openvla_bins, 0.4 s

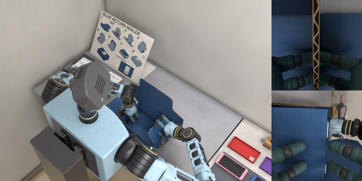R 109 181 1522, -62 -12 77, -38 -82 -43, 32, tips 19 -24 109, 19 25 109, -19 25 109, -19 -25 109. L -38 158 1708, 0 64 76, -73 -53 44, 0, tips 18 6 106, 19 -7 106, -19 -5 107, -19 7 106. Base. Camera 1410, 0 -64 -77

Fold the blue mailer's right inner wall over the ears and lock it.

137 152 143 93 156 104 78 128 127 128 128 128 128 128 128 128 128 128 128 128 129 129 128 128 128 0 128 128 128 128 128 128 128 128 128 128 128 129 128 128 128
